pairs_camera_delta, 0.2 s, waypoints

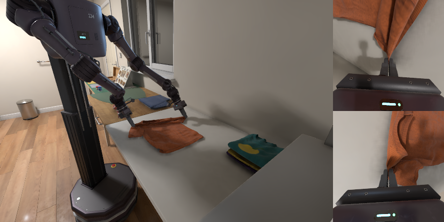R -229 95 1021, 47 86 21, 51 -7 -86, 3. L 145 42 1147, 49 86 12, -49 15 86, 3. Base. Camera 1305, -1 -92 -39

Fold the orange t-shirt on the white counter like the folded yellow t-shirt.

R: position x=+1 y=+1 z=-1 rotation rx=+0.2 ry=+0.2 rz=+0.1 grip=+1 | L: position x=+0 y=+2 z=+1 rotation rx=+0.1 ry=+0.0 rz=-0.1 grip=+1 | base forward=+0 left=+0 turn_left=+0.0
